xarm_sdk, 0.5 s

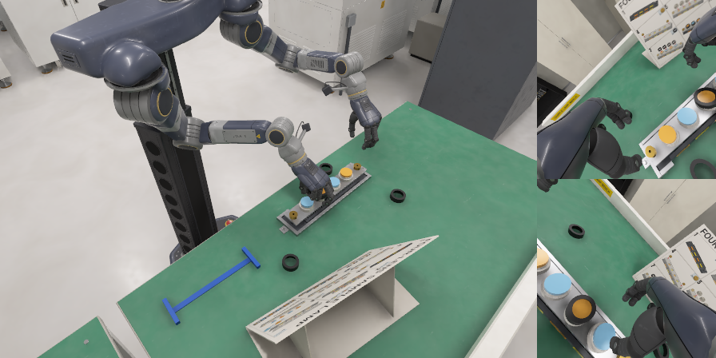R 426 13 103, 1 -1 -100, 100 -9 1, 59, tips 15 10 124, 23 84 125, 7 84 125, -10 40 66, -21 39 59. L 480 243 172, -1 0 -100, -86 50 1, 51, tips 15 -14 124, 24 -80 125, 6 -80 125, -10 -40 66, -21 -39 60. Base. Camera 653 -660 906, -35 60 -72, 88 47 -3
right.set_servo_cartesian([425.8, 13.4, 102.8, 179.4, 0.6, 84.7])
right.set_gripper_position(521)
right.move_thumb(15.0, 9.8, 124.2)
right.move_index(23.5, 83.5, 125.1)
right.move_middle(6.7, 83.7, 125.3)
right.move_ring(-9.7, 40.4, 65.9)
right.move_little(-21.4, 38.7, 59.2)
left.set_servo_cartesian([479.9, 243.1, 171.9, 179.6, 0.0, -120.2])
left.set_gripper_position(448)
left.move_thumb(15.1, -14.1, 124.4)
left.move_index(24.1, -79.8, 125.4)
left.move_middle(6.4, -79.5, 125.0)
left.move_ring(-10.2, -40.1, 65.8)
left.move_little(-21.2, -38.7, 59.9)
base.move(0.0, 0.0, 0.0)

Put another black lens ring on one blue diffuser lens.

right.set_servo_cartesian([433.5, -103.7, 89.3, 179.8, 0.1, 84.8])
right.set_gripper_position(523)
right.move_thumb(15.1, 9.6, 124.2)
right.move_middle(6.6, 83.9, 125.3)
right.move_ring(-9.8, 40.4, 65.4)
right.move_little(-21.2, 38.4, 58.5)
left.set_servo_cartesian([480.0, 242.9, 171.9, 179.6, 0.1, -120.2])
left.move_thumb(15.2, -14.7, 124.4)
left.move_index(24.1, -79.9, 125.4)
left.move_middle(6.4, -79.6, 125.0)
left.move_ring(-10.2, -40.0, 65.7)
left.move_little(-20.9, -38.6, 60.0)
